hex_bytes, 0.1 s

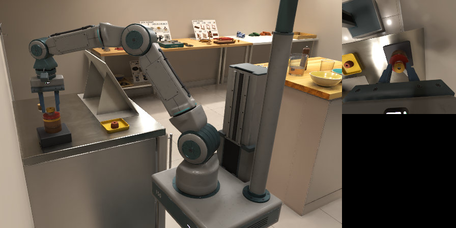R -440 419 1035, -1 100 0, -92 -1 -40, 39. Base. Camera 552, 1 38 92, 100 -3 0

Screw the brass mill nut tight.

8008008008007FC7F3A5B800800800
